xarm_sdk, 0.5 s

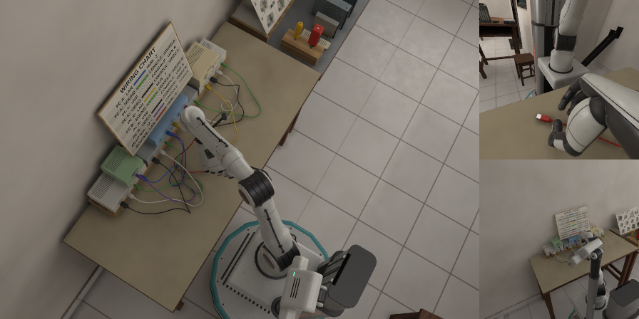R 411 -224 36, -32 -31 -89, -70 71 0, 12, tips 24 43 154, 25 90 157, 9 62 106, -14 57 94, -30 55 85. Base. Camera 137 379 1973, 12 -31 -94, -86 -52 6
arm.set_servo_cartesian([411.1, -223.9, 36.1, 179.7, -26.7, -135.3])
arm.set_gripper_position(73)
arm.move_thumb(23.9, 43.1, 154.3)
arm.move_index(25.1, 90.1, 156.9)
arm.move_middle(9.3, 62.1, 105.6)
arm.move_ring(-14.1, 57.1, 93.9)
arm.move_little(-30.2, 55.1, 84.9)
base.move(0.0, 0.0, 0.0)

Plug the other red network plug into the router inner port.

arm.set_servo_cartesian([409.8, -222.7, 32.2, 179.5, -26.3, -136.1])
arm.set_gripper_position(72)
arm.move_index(24.4, 90.4, 157.2)
arm.move_middle(9.2, 62.2, 105.7)
arm.move_ring(-14.2, 57.2, 93.8)
arm.move_little(-29.8, 55.1, 84.9)
